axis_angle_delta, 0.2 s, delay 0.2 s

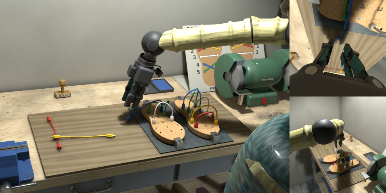R 847 -208 951, 14 25 -96, -91 42 -2, 31. Camera -191 627 1652, 67 -58 -46, -62 -78 8

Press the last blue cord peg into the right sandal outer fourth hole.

position: 0.5 0.6 -4.2; rotation: 0.00 0.03 -1.00 2.8; gripper: 2.3
